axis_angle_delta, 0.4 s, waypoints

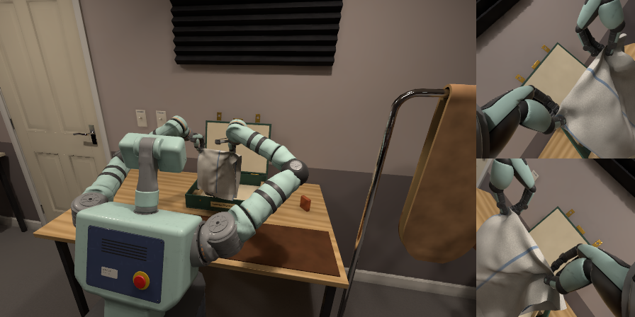R 602 -125 327, 24 8 -97, 92 29 26, 0, tips 15 32 104, 18 47 104, 2 39 106. L 599 32 327, 25 -6 -97, -94 24 -25, 0, tips 14 -34 104, 17 -47 105, 4 -43 106. Base. Camera -382 -394 703, 90 22 -37, 24 -97 1

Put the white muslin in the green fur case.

right position: 1.9 -3.0 -3.4; rotation: 0.03 -0.06 1.00 1.4; thumb: 0.0 1.6 -0.6; index: -0.1 -0.6 -0.2; middle: 0.2 -0.7 -0.4
left position: 1.4 -2.9 -3.3; rotation: -0.10 -0.23 0.97 1.4; thumb: 0.1 -1.7 -0.7; index: 0.0 1.1 -0.4; middle: 0.0 0.7 -0.4
base: 0.0 0.0 0.0
